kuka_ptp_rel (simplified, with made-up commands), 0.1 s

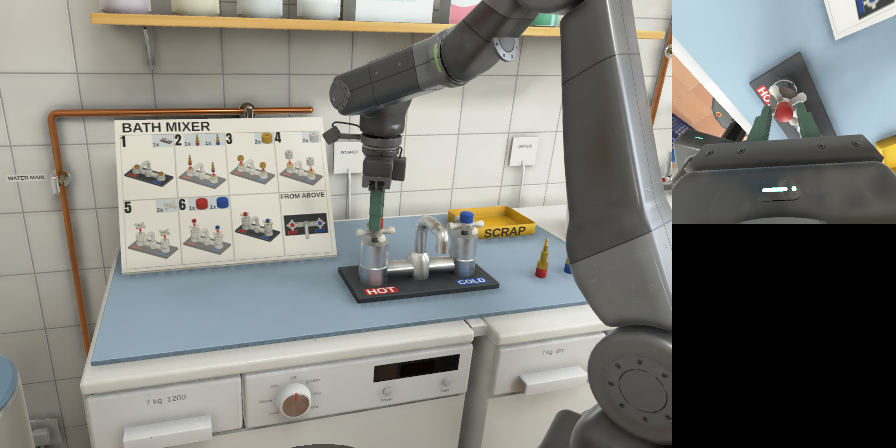R joints 14 31 79 0 70 139, 534 -181 141, 0 0 -100, 45 -89 0, 36. Torso joints 410. Base. Camera 71 589 471, 54 -76 -36, -81 -59 3

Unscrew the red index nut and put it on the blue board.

PTP_REL {A1 0.10, A2 0.02, A3 -0.07, A4 0.03, A5 0.17, A6 0.23}
GRIP(0.0)
